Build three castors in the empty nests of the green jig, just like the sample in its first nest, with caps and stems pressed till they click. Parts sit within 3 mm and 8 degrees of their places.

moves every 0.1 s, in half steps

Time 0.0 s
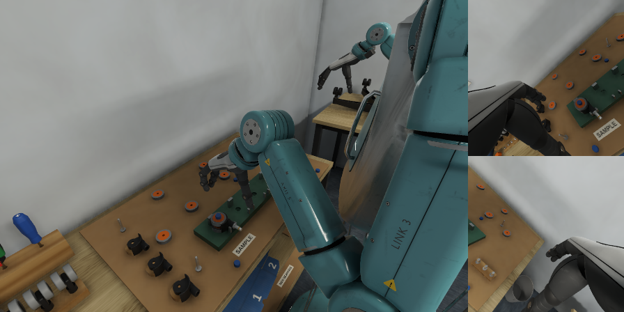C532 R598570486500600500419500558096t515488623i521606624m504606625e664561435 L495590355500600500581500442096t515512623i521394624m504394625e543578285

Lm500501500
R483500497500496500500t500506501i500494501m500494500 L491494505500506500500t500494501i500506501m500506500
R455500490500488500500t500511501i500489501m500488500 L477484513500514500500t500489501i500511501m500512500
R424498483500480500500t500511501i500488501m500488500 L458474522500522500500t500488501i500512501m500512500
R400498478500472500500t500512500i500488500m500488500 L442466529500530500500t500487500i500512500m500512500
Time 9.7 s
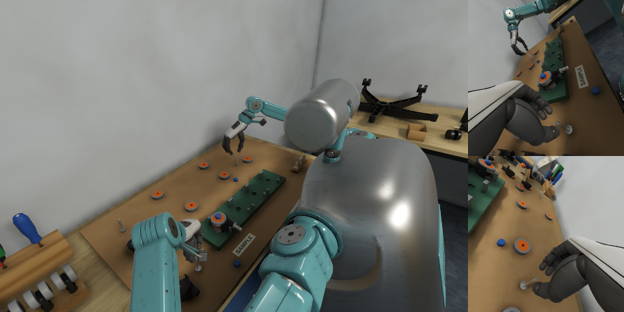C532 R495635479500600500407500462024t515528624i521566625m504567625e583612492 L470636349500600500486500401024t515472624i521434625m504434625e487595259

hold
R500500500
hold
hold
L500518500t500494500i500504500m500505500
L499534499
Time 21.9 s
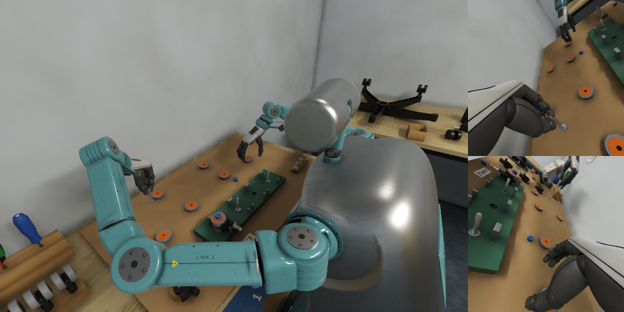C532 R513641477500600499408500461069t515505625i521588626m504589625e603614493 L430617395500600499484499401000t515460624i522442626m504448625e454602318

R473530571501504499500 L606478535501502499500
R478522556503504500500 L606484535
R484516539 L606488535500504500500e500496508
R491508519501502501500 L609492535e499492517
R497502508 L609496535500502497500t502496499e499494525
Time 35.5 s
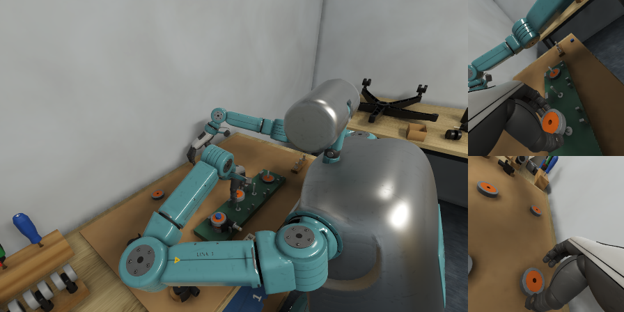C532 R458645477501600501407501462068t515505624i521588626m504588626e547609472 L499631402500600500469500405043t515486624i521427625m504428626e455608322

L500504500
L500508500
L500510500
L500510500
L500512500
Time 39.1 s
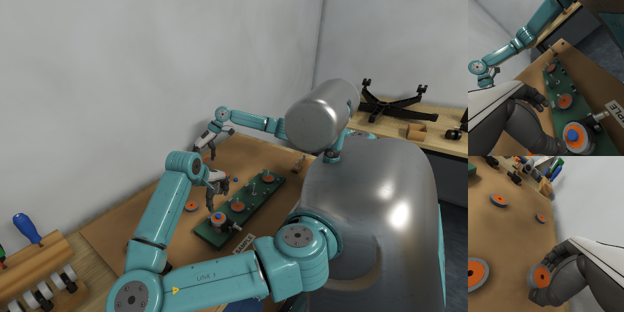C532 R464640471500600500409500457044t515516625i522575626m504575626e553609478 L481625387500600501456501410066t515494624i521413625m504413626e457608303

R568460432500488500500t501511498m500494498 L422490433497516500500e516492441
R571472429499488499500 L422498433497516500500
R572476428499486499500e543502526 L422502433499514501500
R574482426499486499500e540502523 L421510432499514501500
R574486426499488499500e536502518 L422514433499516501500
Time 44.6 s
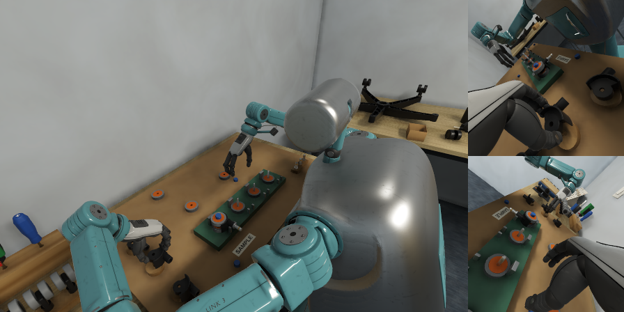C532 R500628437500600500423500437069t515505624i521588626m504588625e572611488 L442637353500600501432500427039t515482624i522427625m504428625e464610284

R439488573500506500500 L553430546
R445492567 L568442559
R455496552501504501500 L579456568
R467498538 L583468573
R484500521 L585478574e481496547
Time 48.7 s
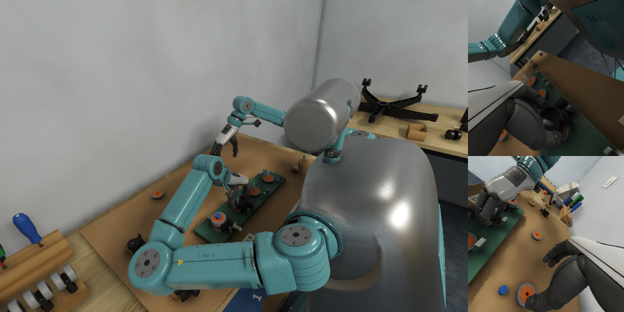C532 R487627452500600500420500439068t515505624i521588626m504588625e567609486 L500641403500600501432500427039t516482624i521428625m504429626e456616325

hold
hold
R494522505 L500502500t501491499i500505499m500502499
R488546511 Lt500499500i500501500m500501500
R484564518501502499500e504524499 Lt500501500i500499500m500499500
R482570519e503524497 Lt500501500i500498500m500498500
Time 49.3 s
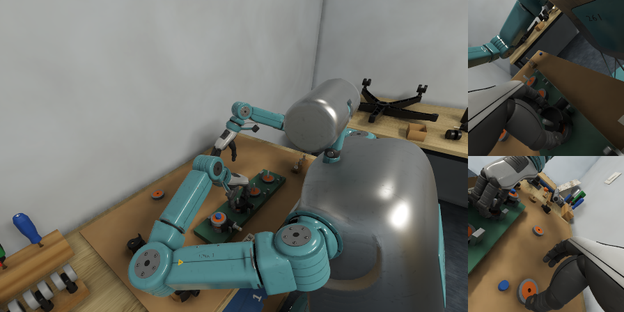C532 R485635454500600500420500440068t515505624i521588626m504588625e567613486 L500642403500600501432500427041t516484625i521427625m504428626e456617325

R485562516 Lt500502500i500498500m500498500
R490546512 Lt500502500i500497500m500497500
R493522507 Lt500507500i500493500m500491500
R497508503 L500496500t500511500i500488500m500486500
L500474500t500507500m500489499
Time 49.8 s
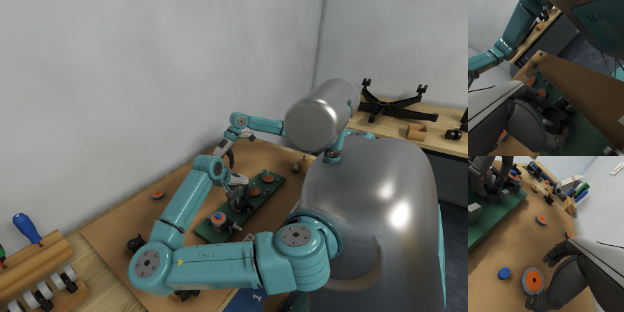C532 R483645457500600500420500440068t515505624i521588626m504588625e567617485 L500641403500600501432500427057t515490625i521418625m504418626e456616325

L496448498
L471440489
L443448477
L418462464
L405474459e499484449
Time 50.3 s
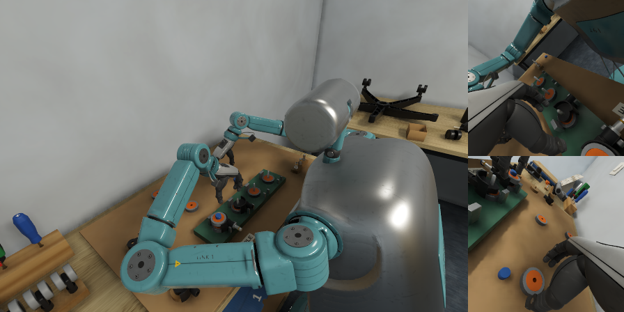C532 R483645457500600500420500440068t515505624i521588626m504588625e567617485 L489628399500600501432501427066t515494625i521413625m504412625e455610320

L401484458e501486450
L401490458499500501500
L400496456
L398500458
L398502458
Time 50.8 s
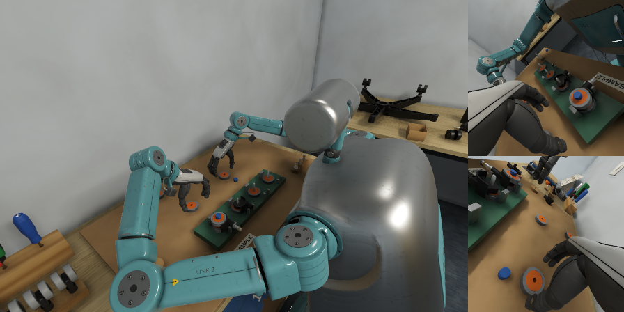C532 R483645457500600500420500440068t515505624i521588626m504588625e567617485 L463626387500600501432501427066t515494625i521413625m504412625e455609309

L400506456
L401510458
L401512458499500501500e499486501
L400518459
L403522459
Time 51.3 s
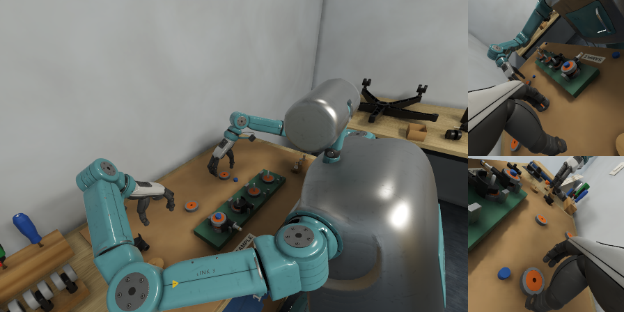C532 R483645457500600500420500440068t515505624i521588626m504588625e567617485 L436629376500600501432501427066t515494625i521413625m504412625e456607308

L408534462
L419540469
L444544478
L468540489
L485526495
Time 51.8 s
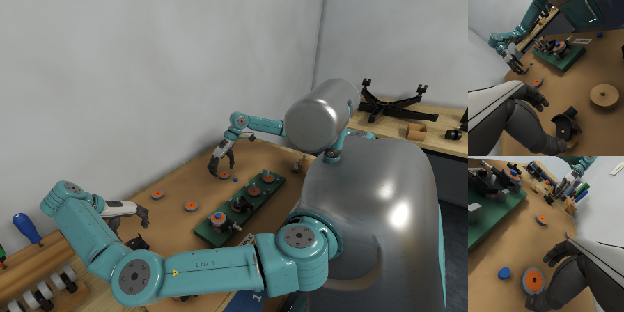C532 R483645457500600500420500440068t515505624i521588626m504588625e567617485 L419639368500600500432501427066t515494625i521413625m504412625e455607315

L496510498499500501500
hold
hold
hold
R501514499t500505500i500496500m500495500
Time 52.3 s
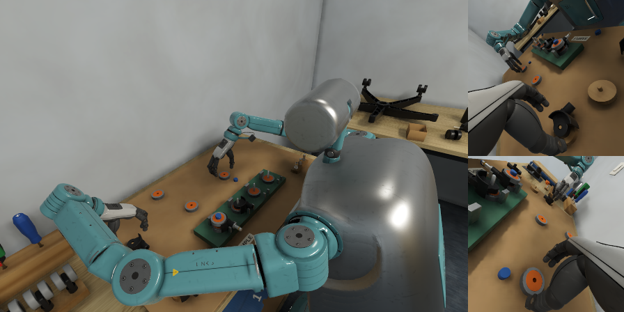C532 R483645457500600500420500440068t515505624i521588626m504588625e567617485 L418640368500600500432500427066t515494625i521413625m504412625e455607315

R500528497497500500500
R500528500t500505500i500496500m500495500
R500520500t500505500i500495500m500495500
Rt500505500i500495500m500495500
Rt500504500i500495500m500495500
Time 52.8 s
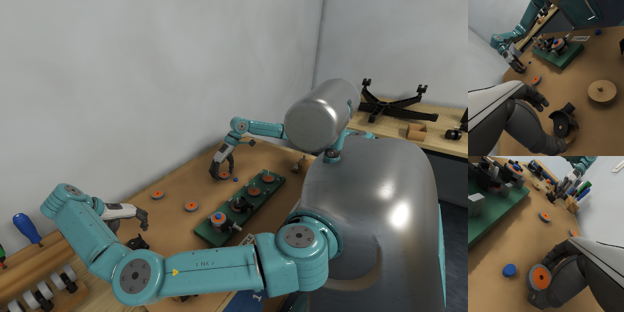C532 R483650456500600499420500440052t515513624i521581626m505580625e568620485 L418640368500600500432500427066t515494625i521413625m504412625e455607315

Rt500504500i500495500m500495500
Rt500504500i500495500m500495500
Rt500504500i500495500m500495500
Rt501500500i500499500m499500500
Rt500505499i500498499m500500499
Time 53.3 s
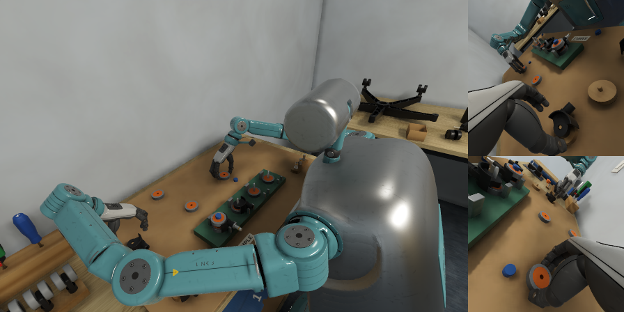C532 R483650456500600499420500440047t515515624i521576626m504576625e568620485 L418640368500600500432500427066t515494625i521413625m504412625e455607315

R500498500500498500500t500509499i500495499m500499499
R502478496500492500500t500511499i499494499m500497499
R503454486500484500500i499493499
R509436462500476500500t501510499i499492499m500495499
R517434438500468500500i500492499
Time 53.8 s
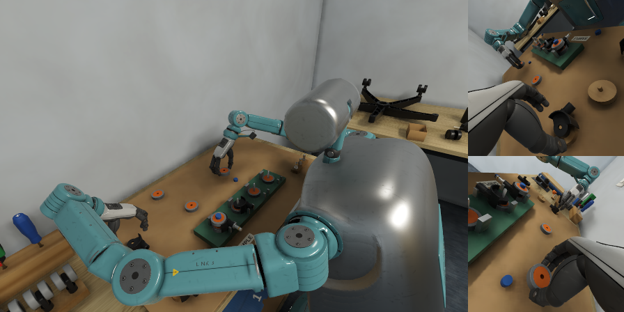C532 R484640451500600499429500430044t515517624i521576625m504575625e566617484 L418640368500600500432500427066t515494625i521413625m504412625e455607315

R523442419500464500500
R525456409500462500500e468478486
R527468402500462500500
R528476401500464500500
R529484399499464499500
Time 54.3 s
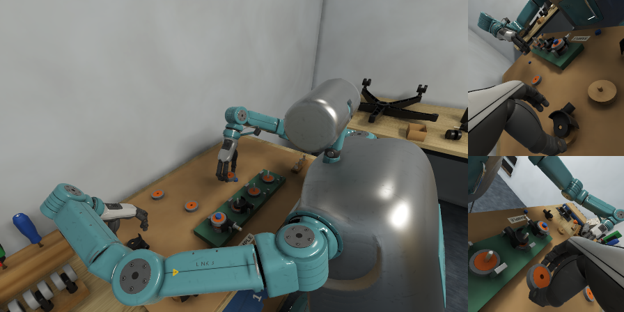C532 R491630426500600500456500410044t515516624i521576625m504575625e557612480 L418640368500600500432500427066t515494625i521413625m504412625e455607315

R529490399499464499500
R527494402500464500500
R525500409500468500500
R521506429499474499500
R515508451499482499500
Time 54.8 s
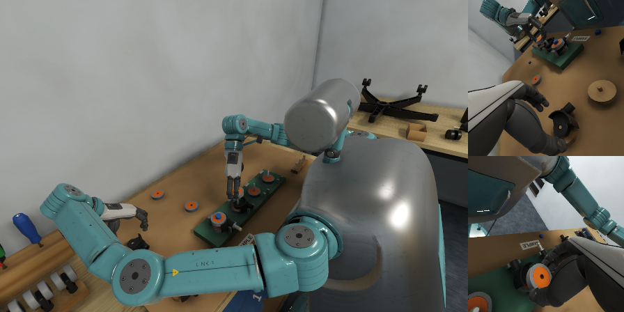C532 R498630404501600500484500401044t515516624i521576625m504575625e547613471 L418640368500600500432500427066t515494625i521413625m504412625e455607315

R507506475500490500500
hold
hold
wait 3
R500502500
R499504501
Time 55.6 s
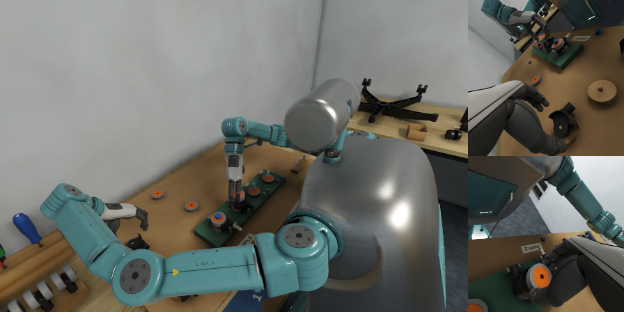C532 R498631402501600500486500401044t515516624i521576625m504575625e545613469 L418640368500600500432500427066t515494625i521413625m504412625e455607315

R497508500
R499510499
R501512499
R501512501
R500512500
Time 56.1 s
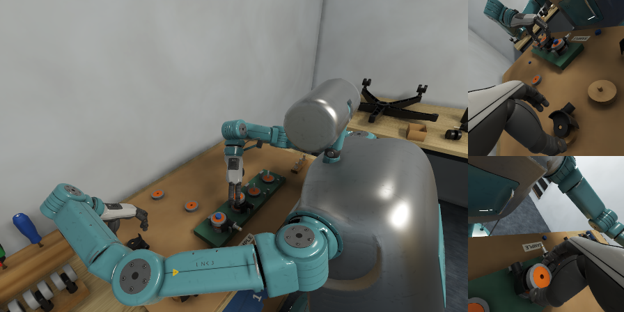C532 R498634402501600500486500401044t515516624i521576625m504575625e546615470 L418640368500600500432500427066t515494625i521413625m504412625e455607315

R500512500
R500512500
R500510500
R500510500e504500504
R500512500
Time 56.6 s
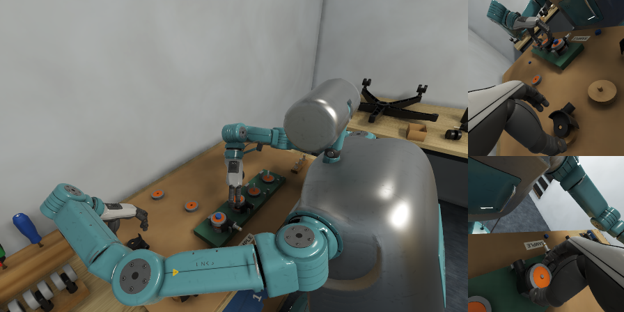C532 R498637402500600500486500401044t515516624i521576625m504575625e546616470 L418640368500600500432500427066t515494625i521413625m504412625e455607315

hold
hold
hold
R500500500t500505500i500496500m500498500 L501520501500502500500t500495500i500505500m500505500
R500502500t500499500i500499500m500499500 L503538500
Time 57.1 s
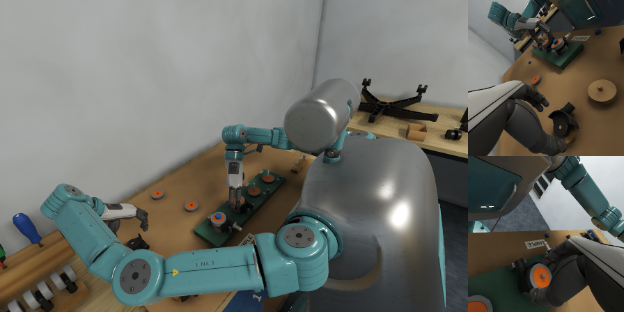C532 R498637402500600500486500401044t515516625i521576625m504575625e546616470 L418641368500600500431500427064t515493625i521414625m504413625e455608315

Ri500501500m500501500 L503538500t500495500i500505500m500505500
Rt500499500i500502500m500502500 L500526500t500496500i500505500m500505500
Rt500499500i500503500m500503500 L500514500t500496500i500505500m500505500
Rt500498500i500503500m500503500 Lt500496500i500505500m500505500
Rt500492500i500508500m500509500 Lt499496500i500505500m500505500
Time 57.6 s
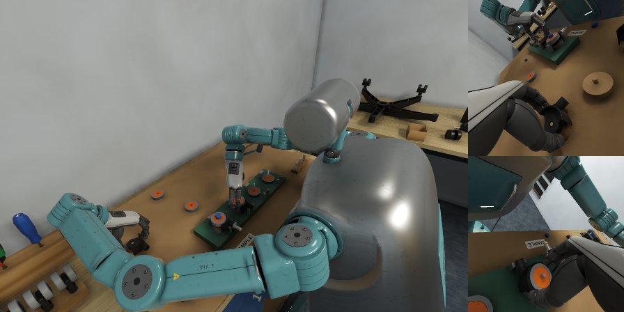C532 R498638402501600500486500401050t515514625i522579625m504578625e547617470 L418647368500600500431500428049t516486625i521422625m504422625e455611314

R500496500t500491500i500509500m500510500 Lt499496500i500505500m500505500
R500478500 Lt500496500i500505500m500505500
R498460504500502500500t500497500 Lt500496500i500501500m500505500
R497458530500512500500 Lt500501500m500505500
R498466559500524500500 L500496500t500497499i500503499m500500499
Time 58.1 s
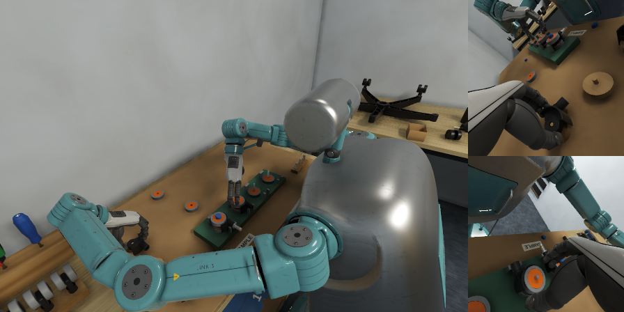C532 R498631404501600500483500401068t515505625i522588625m504588625e547613471 L419647368500600500431500428041t515483625i521425626m504427626e455611314

R497478579500532500500 L500482500t501491499i499507499m500502499
R497486588500534500500 L501462501t501486498i499510499m500503499
R495492592500534500500 L518440511
R495494595500534500500 L537428526t501486498i500511498m501505499e499474493
R495496595500534500500 L558434539e499480490
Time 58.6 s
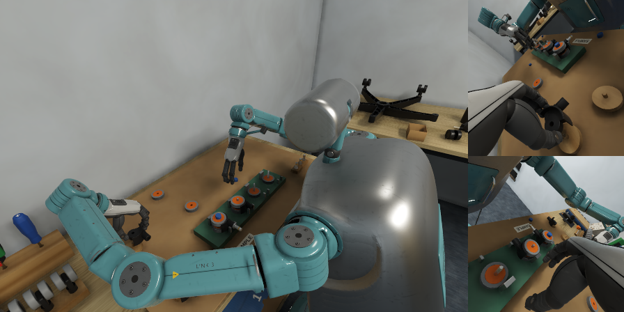C532 R497628427500600500454500411068t515505625i522588625m504588625e560612482 L422636371499600500431500428039t515481624i521427626m504428625e455607314

R495496595500536500500 L576448550
R495498595500536500500 L584462556m500504499
R495498592501534501500e546490523 L588468557
R495498586501532501500 L590474559
R497498579500530500500 L591478560
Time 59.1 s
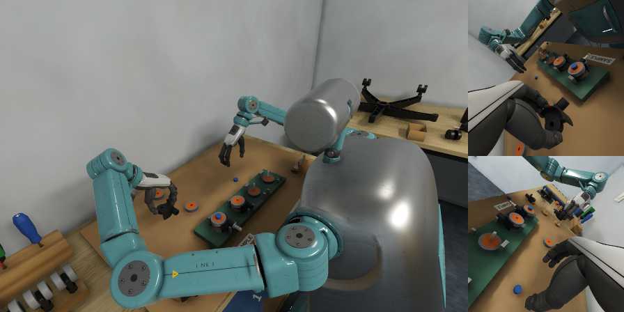C532 R496627451500600499429499430068t515505625i522588625m504588625e572610488 L444625385499600499431499428038t515482625i521427626m504428625e455606314

R498500562500524500500 L591484560e499498525
R498500545503516500500 L591486560e499496531
R498500524503508500500 L591488560e498496540
L591492560e500498547
R500500500500500500500 L591494560e502496552
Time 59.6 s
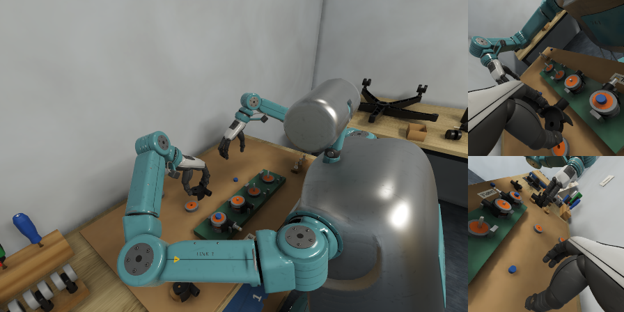C532 R495627462500600500420500440068t515505625i522588625m504588625e575610490 L468622401499600499431499428038t515482625i521428626m504428625e454606324

L591494560e505496555
L591498560e507494561
L591500560e512494566
L592500562e516492570
L592502562501500499500e520492572
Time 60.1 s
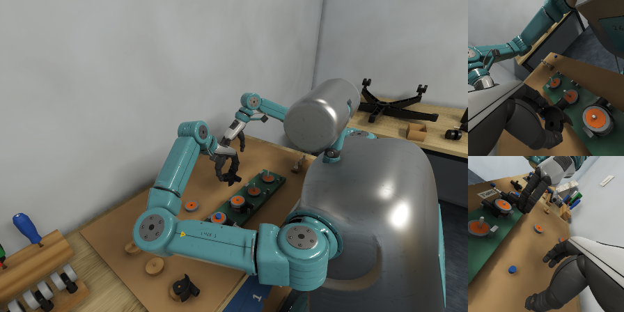C532 R495627462500600500420500440068t515505625i522588625m504588625e576610490 L493621417500600499431499428038t515482625i521428626m504428625e457604341

L591506560e525492575
L591508560e530492573
L591512560e534494572
L590516559e538496571
L585520557e543500567
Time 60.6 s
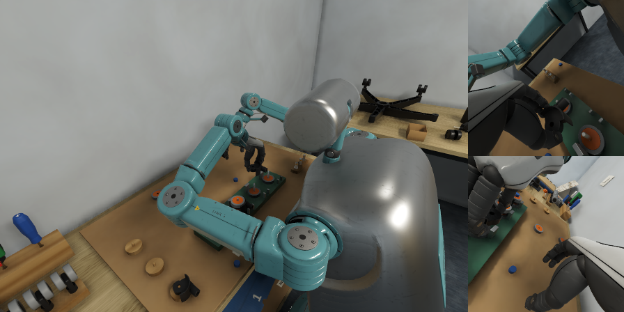C532 R495627462500600500420500440068t515505625i522588625m504588625e575610490 L517624434500600499431500428038t515482625i521428626m504428625e465601360

L577526551e542504557
L558532536
L536532524
L515522511
L506508503
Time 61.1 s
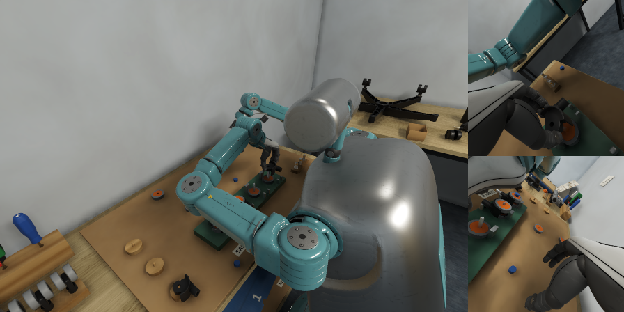C532 R495627462500600500420500440068t515505625i522588625m504588625e576610490 L530631442500600500431500428038t515482625i521428626m504428625e473603370

hold
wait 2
L500502500
L501504499
L501506501
L500508503
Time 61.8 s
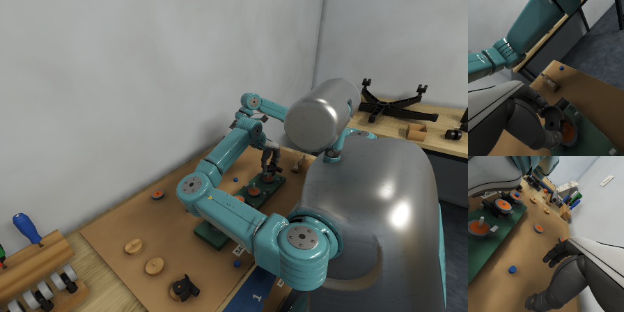C532 R495627461500600500420500440068t515505625i522588625m504588625e576609490 L530632442500600500431500428038t515482625i521428626m504428625e473604370

L501512501
L500512500
L500510500
L500510500
L500512500
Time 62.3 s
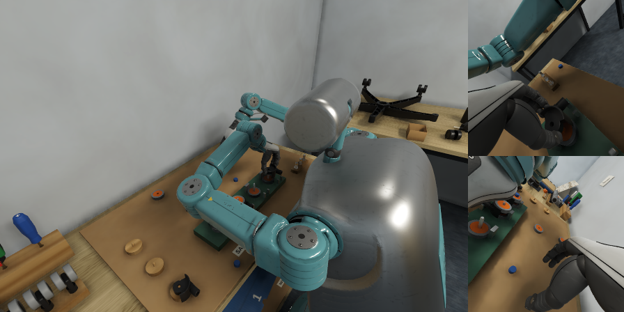C532 R495627462500600500420500440068t515505625i522588625m504588625e576609490 L531635443500600500431500428038t515482625i521428626m504428625e473606370

L500512500
L500512500
L500512500
L500512500
L500512500
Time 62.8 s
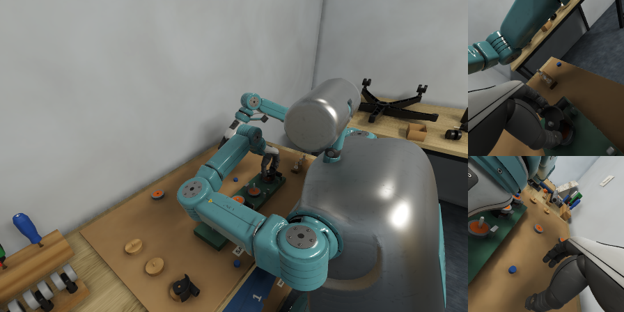C532 R495627461500600500420500440068t515505625i522588625m504588625e576609490 L531638443500600500431500428038t515482625i522428626m504428625e473608370

L500512500
L500512500
L500512500
L500508500
L500504500
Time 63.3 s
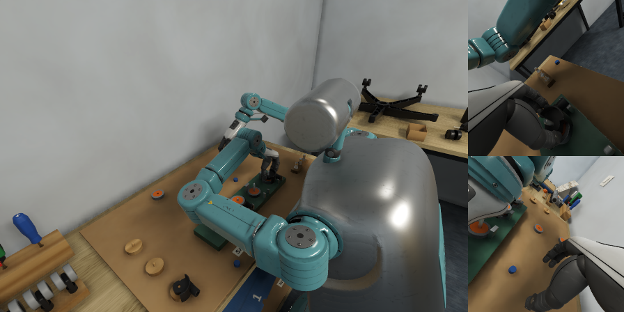C532 R495627461500600500420500440068t515505625i522588625m504588625e576609490 L531641443500600500431500428038t515482625i522428626m504428625e473610369

hold
hold
L500502500t500488498i499508498m500503499
Lt500495500i500503500m500501500
Lt500501500i500499500m500499500
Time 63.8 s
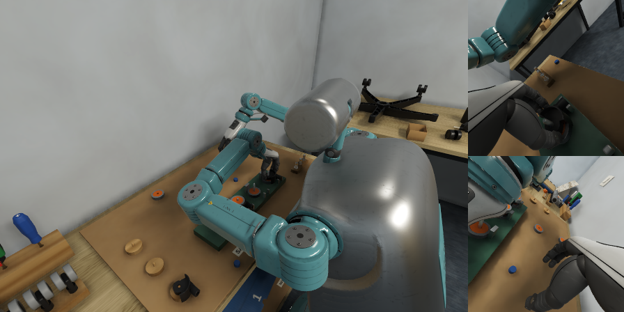C532 R495627461500600500420500440068t515505625i522588625m504588625e576609490 L531641443500600500431500428040t515482625i521427626m504428625e473610369

Li500499500m500499500
Lt500502500i500498500m500498500
Lt500502500i500498500m500498500
Lt500504500i500495500m500495500
L500496500t500508500i500490500m500490500
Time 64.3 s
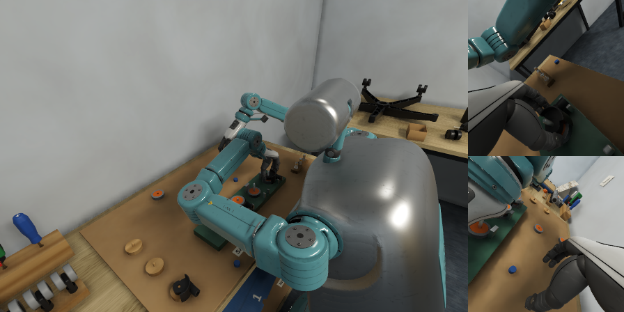C532 R495627461500600500420500440068t515505625i522588625m504588625e576609490 L531641443500600500431500428048t515486625i522422626m504423625e473610369

L500474500t500509500i500489500m500488500
L497450494
R500500500 L481442471
L464450443e461474455
L449464422e449484430
